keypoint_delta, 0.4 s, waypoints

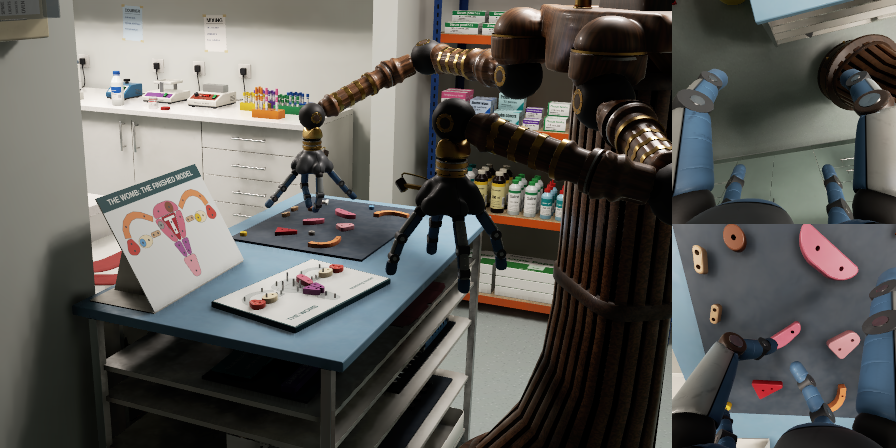R -69 700 2556, 0 100 -1, 41 -1 -91, 34, tips 0 -27 179, 143 0 160, 0 27 179, -146 0 158. L 220 539 1536, 0 100 0, -16 0 99, 195, tips 0 110 179, 110 0 179, 0 -110 179, -110 0 179. Base. Camera 774, 0 29 96, 100 -1 0

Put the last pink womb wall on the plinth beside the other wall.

R500508506498500507502501499t500501500i503500497m500500500r500500500 L500501500497499499504500500 B501500500
